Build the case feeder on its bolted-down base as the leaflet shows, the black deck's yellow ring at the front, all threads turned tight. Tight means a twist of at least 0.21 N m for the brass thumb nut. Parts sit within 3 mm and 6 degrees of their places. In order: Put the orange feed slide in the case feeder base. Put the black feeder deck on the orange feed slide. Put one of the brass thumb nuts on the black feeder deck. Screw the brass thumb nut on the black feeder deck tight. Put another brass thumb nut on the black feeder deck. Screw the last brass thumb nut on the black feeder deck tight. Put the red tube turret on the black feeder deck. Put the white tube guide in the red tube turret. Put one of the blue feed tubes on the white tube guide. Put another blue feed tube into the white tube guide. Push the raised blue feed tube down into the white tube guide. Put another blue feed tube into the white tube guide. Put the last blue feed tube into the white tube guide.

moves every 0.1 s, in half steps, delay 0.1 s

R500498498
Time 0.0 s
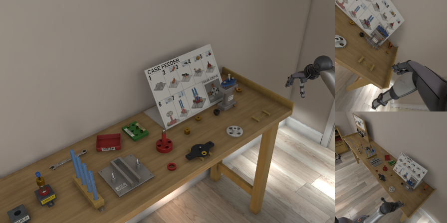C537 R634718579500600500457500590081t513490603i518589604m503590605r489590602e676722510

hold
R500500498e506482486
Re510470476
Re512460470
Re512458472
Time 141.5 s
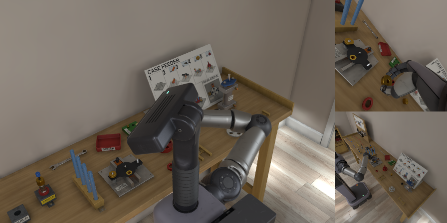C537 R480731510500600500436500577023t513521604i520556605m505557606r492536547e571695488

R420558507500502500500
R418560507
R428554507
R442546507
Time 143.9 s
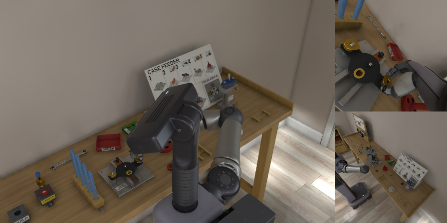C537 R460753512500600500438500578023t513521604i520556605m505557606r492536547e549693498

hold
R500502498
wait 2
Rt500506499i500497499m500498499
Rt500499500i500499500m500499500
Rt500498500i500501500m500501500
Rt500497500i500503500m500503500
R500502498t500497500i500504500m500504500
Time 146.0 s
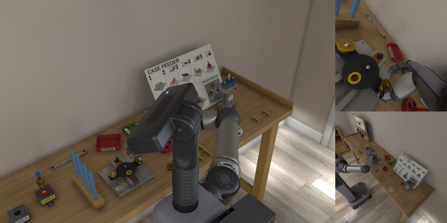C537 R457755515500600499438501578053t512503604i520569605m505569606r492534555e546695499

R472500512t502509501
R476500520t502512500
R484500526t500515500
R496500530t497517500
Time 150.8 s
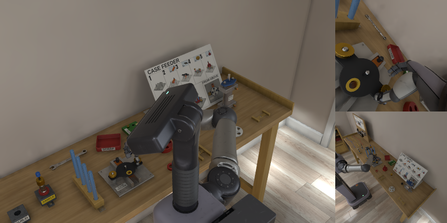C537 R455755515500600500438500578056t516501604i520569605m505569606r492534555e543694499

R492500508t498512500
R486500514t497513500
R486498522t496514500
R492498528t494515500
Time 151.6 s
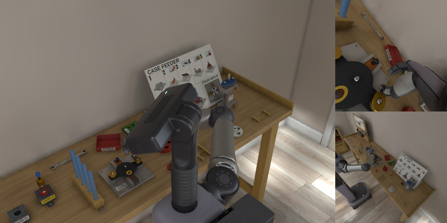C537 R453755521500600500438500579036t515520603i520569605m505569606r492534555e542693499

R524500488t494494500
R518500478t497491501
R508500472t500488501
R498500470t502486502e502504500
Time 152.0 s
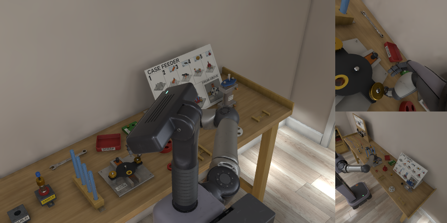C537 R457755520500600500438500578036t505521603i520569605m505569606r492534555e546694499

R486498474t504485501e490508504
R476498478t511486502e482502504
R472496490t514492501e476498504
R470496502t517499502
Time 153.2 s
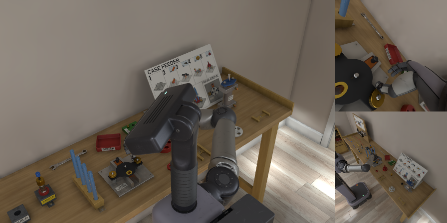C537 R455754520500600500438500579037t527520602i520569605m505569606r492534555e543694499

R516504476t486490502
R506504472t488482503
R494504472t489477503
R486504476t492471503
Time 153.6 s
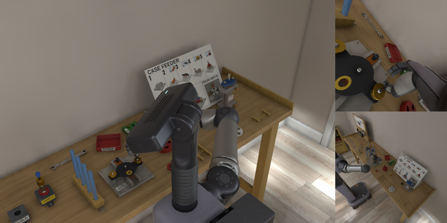C537 R456754519499600500438500579026t513531600i520569605m505569606r492534555e546694499

R482504486t495466502
R482504494t498462501
R488504502t503460500
R496506508t506462499
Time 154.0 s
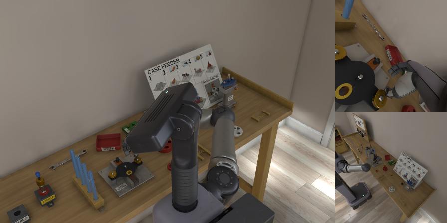C537 R453754519500600500438499578035t503522602i520569605m505569606r492534555e542693499

R508506508t509465497
R518508506t509468496
R526508498t510472496
R530508488t509475496
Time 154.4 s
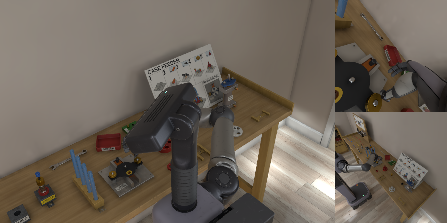C537 R453754522500600500438500578045t509512604i520569605m505569606r492534555e542693499

R526506476t510478496
R518506466t513483497
R502500468t513496498e510508500
R494498474t509503500
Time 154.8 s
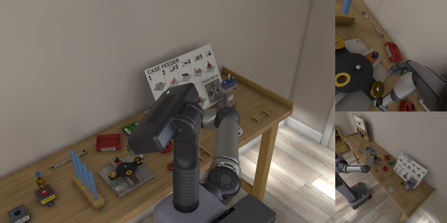C537 R458755519500600500438500578065t517492601i520569605m505569606r492534555e546694499

R488500482t496511503
R482500488t493514503
R478498498t492514502
R476498508t495512501
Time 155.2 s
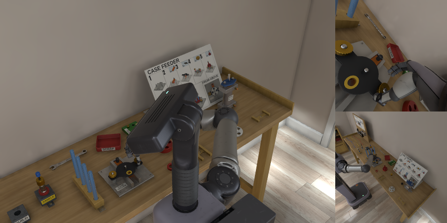C537 R455755516500600500438500578058t515499604i520569605m505569606r492534555e545694499

R482498520t497514501
R488498530t496515500
R496500540t494518500
R502500546t492519499
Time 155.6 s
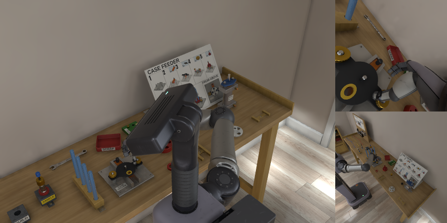C537 R452755518500600499438500578054t521503604i520569605m505569606r492534555e541694499

R506500538t488514499
R506500526502498500500t486511499
Rt496498500
R498498498t501492501
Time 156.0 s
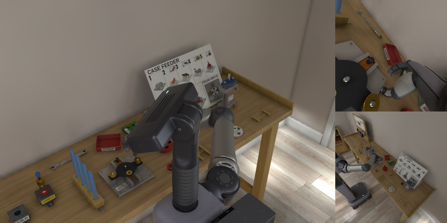C537 R453755524500600500438500578038t510519604i520569605m505569606r492534555e541694500

Rt503491501
hold
R504500494
R506498490
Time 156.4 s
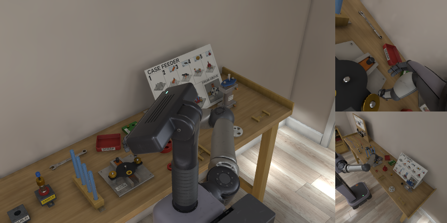C537 R453755524500600500438500578046t512510605i520569605m505569606r492534555e541694500

R506498486
R508498486
R508498486t501497500
R510500484t501495500
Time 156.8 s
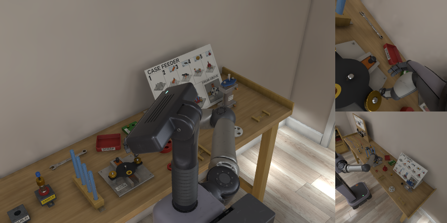C537 R454755522500600500438500578042t512514604i520569605m505569606r492534555e543694499

R512500484t501492500
R514500484t501489500
R516500484t501485500
R514500480t500481501
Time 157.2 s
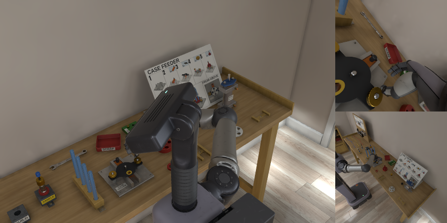C537 R455755521500600501438499578036t513521603i520569605m505569606r492534555e544694499

R512502478t500478501
R500496496500500500500t499474501
Rt499469500
Rt499467499
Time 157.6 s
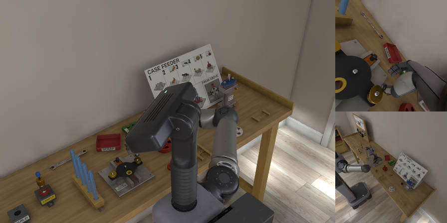C537 R456754521499600501438499578035t514521604i520569605m505569606r492534555e545694499

Rt499469497
Rt499469496
Rt499469496
R508502490
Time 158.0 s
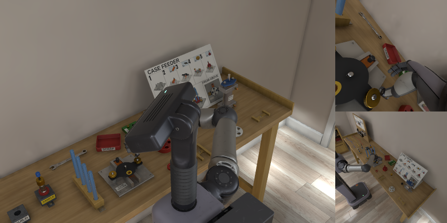C537 R455754522499600501438499578041t513515604i520569605m505569606r492534555e545694499

R508502504
R516502510t500473496
R532502496t499477496
R544502476t497481496
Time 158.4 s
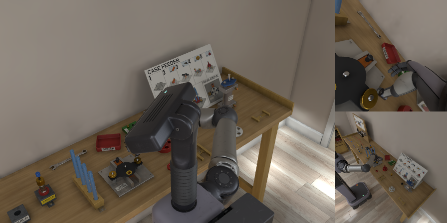C537 R456754524499600501438499579046t518511605i520569605m505569606r492534555e545694499

R542500452t494483497
R529500436t495484498
R501498442t498503500
R486502454t499511502
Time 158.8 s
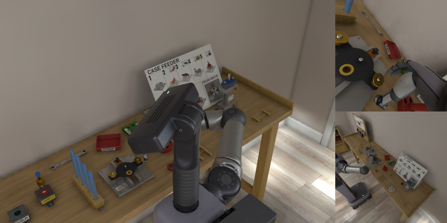C537 R462754517499600501438499578059t514497602i520569605m505569606r492534555e551694498

R486500472t499511502
hold
R498498496t500503501
hold
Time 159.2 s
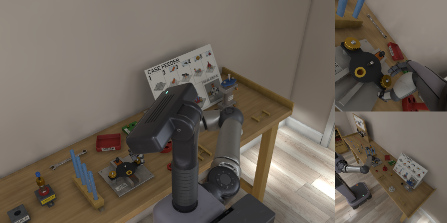C537 R460754512499600501438499578048t513509604i520569605m505569606r492534555e549693498

hold
hold
R500504496t500501500i500498500m500498500
R500508496t500510500i500490500m500490500
R498508496500498498500t500511500i500488500m500488500
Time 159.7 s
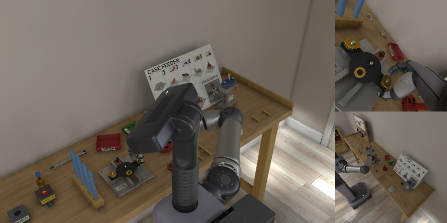C537 R460755512499600500438499578047t513509605i520569605m505569606r492534555e549693498

Rt500511500i500488500m500487500
Rt500511500i500490500m500494500
R500498498500500500500t500502500i499500500m500499499
Rt501510497i499496498m500495497r500500499
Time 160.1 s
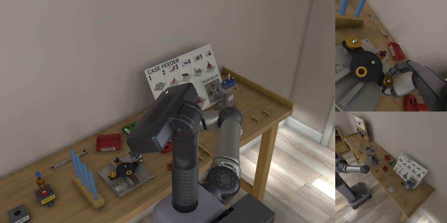C537 R460756512500600500437500578025t513520605i520557606m505557606r492534555e548694498

Rt502521492i498491496m500489495r500500497
Rt503527489i498486495m500485494
R500498498500502500500t502526490
R500498498500512500500t502527490i499485496m499485494r500500498
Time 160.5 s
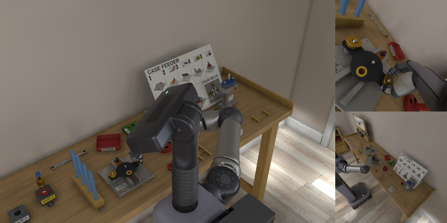C537 R460756512500600500437500578022t513522604i519557605m505557605r492534553e549694498

R498498498500524500500r500500498e486502504
R498498498500532500500r500500498
R500498498500534500500
R500498498500534500500t505527489r500500498
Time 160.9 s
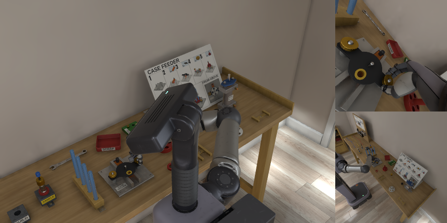C537 R460756512500600500446500584022t511522604i521555605m505557605r492534551e546694499

R500498498502534500500
R502498498502536500500
R502498498500536500500t509527490m499484494r500501498
R502498498500536500500t511527490i497488496
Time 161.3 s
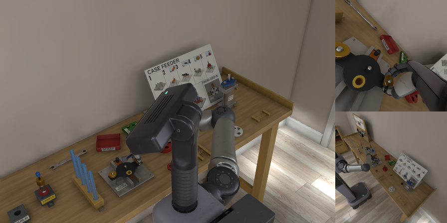C537 R460756512500600501464499593021t507522604i521554605m505557605r492534549e542693499

R502498498500536500500
R502498498500536500500t513528489r500501499e468502502
R502498498500538500500
R504498498500538500500t516528489i496488495m500484493
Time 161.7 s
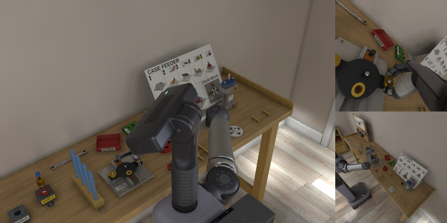C537 R460756512499600501484499599020t505522603i522554605m505557605r492535547e537692500

R502498498500536500500
R500498496500536500500t517528489i496486495
R496496496500536500500
R494496496500536500500t517528489i497484495m499488495e466504500
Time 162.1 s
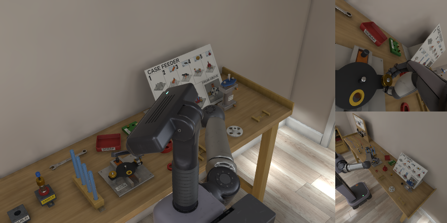C537 R461756512500600501505499600019t507523603i521556605m506554604r492536547e532692500

R494496496500536500500
R494498496500536500500t518528488
R494498498500534500500
R494498498500524500500
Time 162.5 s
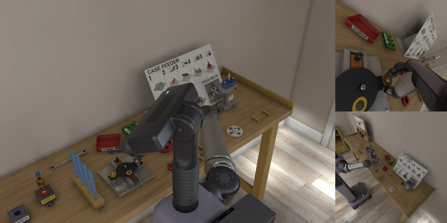C537 R461756512500600501526499596020t508523604i521556605m506554605r492536547e527693500

Rt518528488i497484494m498487494
hold
hold
R498500498500500500500i496483494m500489496
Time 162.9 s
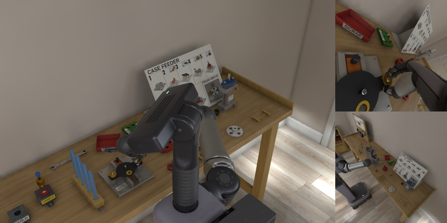C537 R461756512500600501536499593019t508523604i521556605m504554604r492536547e524693499

hold
Ri496482493
hold
hold
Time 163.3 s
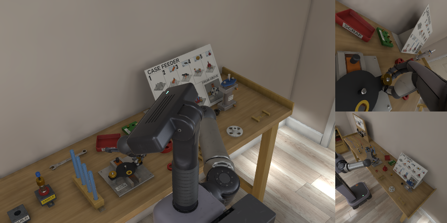C537 R461756512501600501535499594019t510523604i521556605m504552604r492536547e525693499

Rt516528488i496481493m500493497
hold
R490498500500496500500t509516495i497489496m500497498
R488498502498486502500t501501500i501499500m500499500
R488496502498470502500t500498500i501501500m500501500
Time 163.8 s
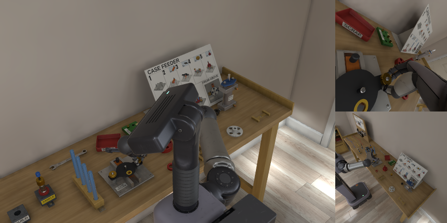C537 R461756512501600501534499594019t511523604i520557605m504551604r492536547e525693499

R488496500500452502500t501497500i501502500m500502500
R490496500500434500500t502497500i501503500m500503500
R492498498500420500500t502494500i500506500m501508500r500499502e564500499
R496496498500412500500t502495500i500504500m501508500r500499504e576506497
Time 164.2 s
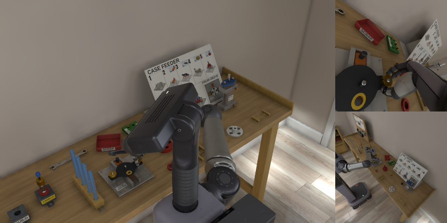C537 R460756512500600500506500600027t511519604i521560605m503556605r492536547e530692500

R500496496500408500500i499502500m501508500r500499504
R502496498500412500500t501499500m501504500r500499505
R500496498500422500500t501501501m501501500r500499505
R498496498502442502500m501499500
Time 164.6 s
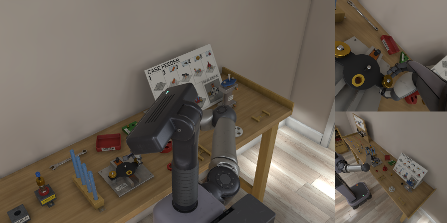C537 R460755512500600500454500589037t512515604i520563605m505564605r492534552e543692499

hold
R498498498500488500500
hold
R500500498500500500500
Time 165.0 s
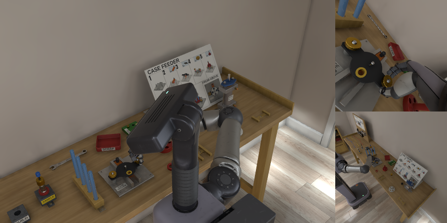C537 R460755512500600500438500578035t513516605i520563605m506563605r492534555e548693498

hold
hold
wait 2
R498500500t500504500i500496500m500497500
R498502500t500511500i500488500m500489500
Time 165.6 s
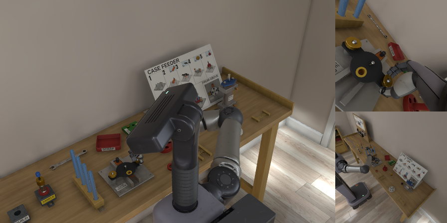C537 R460755512500600500437499578035t513516605i520563605m506563605r492534555e549693498

Rt500505499i500498500m500498500
R500502498t501513496i499495498m500495498r500500498
Rt502524492i498492497m499492496
R498500498500502500500t503528489i498487496m499488495r500500497
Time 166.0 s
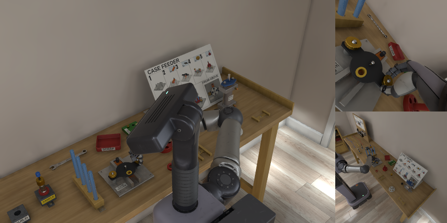C537 R460756512500600500438499578025t513520605i520558605m506559605r492534555e548693498

R498498500500512500500
R498498500500522500500t502527489i498486496m500487495r500500498e486504504
R498498500500530500500r500500498
R498498500500534500500r500500498
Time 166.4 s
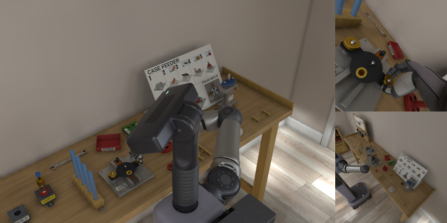C537 R460756512500600500442500581022t512523604i520557605m505558604r492534552e548693498

R500498500500536500500t505527489r500500498
R500498500500536500500
R500498500500536500500r500501498
R502498500500536498500
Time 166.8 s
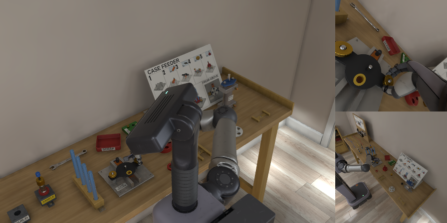C537 R460756512499600500460500591022t508523604i520556605m506558604r492534549e543693499

R502498500502536498500t510527489m499486495
R502498500502534498500
R504498500500530500500t513528489r500501499
R504498500500522500500
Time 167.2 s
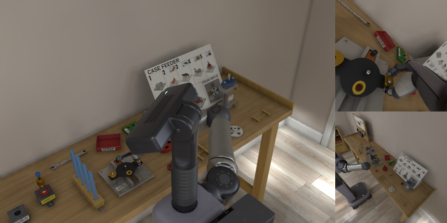C537 R459756512500600501479499598021t505523603i520555605m506559605r492535548e538692500

R504498500500518500500t515528489m498485494
R502498498500500500500
Rt517528489r499501500
hold
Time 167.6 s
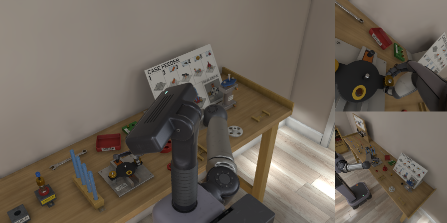C537 R459756512500600500487499599021t505523603i520555605m506559605r492536547e535692500

hold
hold
Rt512526491i498490497m499486495
Rt507512497i499495499m500494498
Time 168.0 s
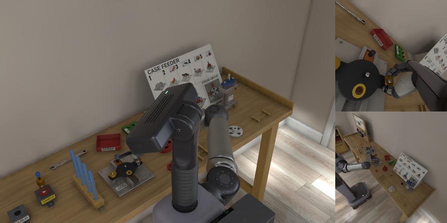C537 R459756512499600500484500599022t508523604i520555605m505559605r491536547e536692500

Rt494499499i500501500m501500500
Rt494498500i500502500m500501500
Rt496497500i500503500m500502500
R502498498t497497500i500504500m500504500
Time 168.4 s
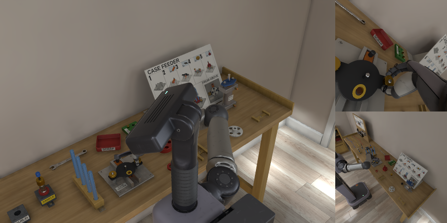C537 R459756512499600500485500599025t510521604i521557605m506560605r491536547e536692500

Rt501493500i500507500m500506500r500499503
Rt503494500i499507500m500504500r501498505
Rt504497500i499503500m499500500r501498506
Rm500499500r500499505
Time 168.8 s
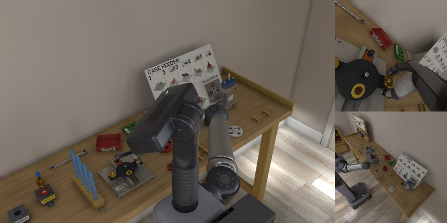C537 R460756512500600500485500599037t509515604i520563605m506565605r491535550e536692500

hold
Rt501500500r500500502
hold
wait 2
R500488498
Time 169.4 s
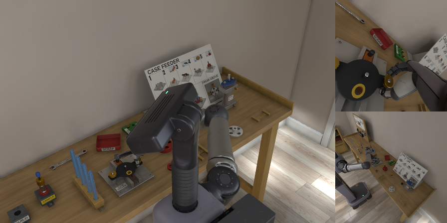C537 R460756512500600500485500599037t512514604i520564605m505564605r492534555e536691500

R500474498
R504456504
R512446512
R530444534500498500500
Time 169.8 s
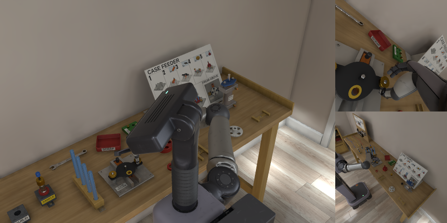C537 R460751512500600500485500599037t512514604i520564605m505564605r492534555e537690499

R550446556500496500500e568496487
R569452575500496500500e582508485
R577454583500496500500e584512481
R579458587500496498500e574518481
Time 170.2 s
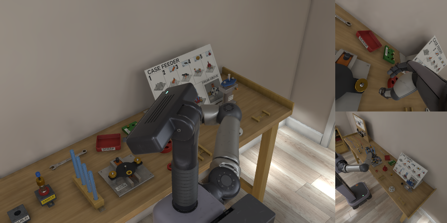C537 R469742523499600500484500599037t512514604i520564605m505564605r492534555e547689497

R577462585500496498500e566516479
R569470577500496498500
R561478567502496500500
R546486552
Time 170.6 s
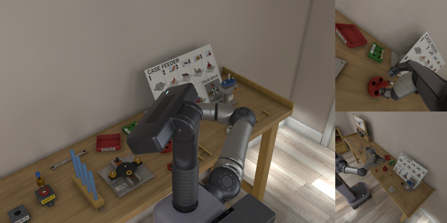C537 R482736538500600500481500598037t512514604i520564605m505564605r492534555e559691494

R534492538502498500500
R522496522
R510498510
hold
